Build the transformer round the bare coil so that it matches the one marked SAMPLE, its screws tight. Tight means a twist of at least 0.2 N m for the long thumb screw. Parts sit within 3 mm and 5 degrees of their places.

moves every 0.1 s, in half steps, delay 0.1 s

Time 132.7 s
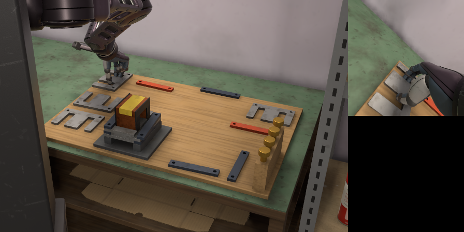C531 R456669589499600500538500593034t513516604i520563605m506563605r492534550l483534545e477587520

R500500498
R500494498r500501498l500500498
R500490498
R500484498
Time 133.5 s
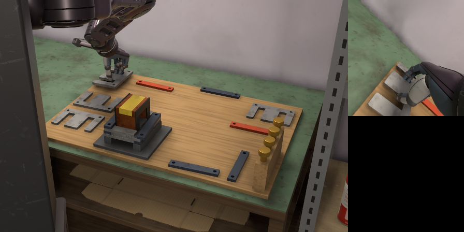C531 R457666589499600500537501593034t512517604i520563605m506563605r492535548l482535543e480583520

hold
R498494498
R498494498
hold
hold
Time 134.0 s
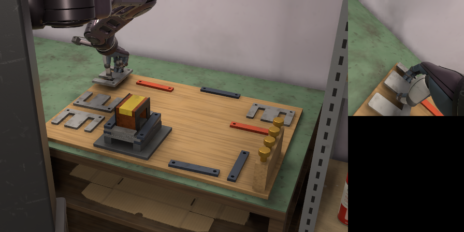C531 R456665589499600500537501593034t512517604i520563605m506563605r492536547l482535543e480582520

Re504508498
R498496498e511524491
Re515536485
Re513540483
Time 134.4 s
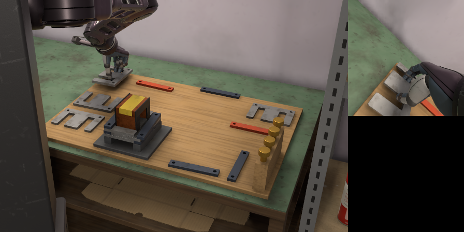C531 R456665589499600499538501593034t512517604i520563605m506563605r492536547l482535543e481585519

Re509542482
Re507544478
Re503542480
Re499540480
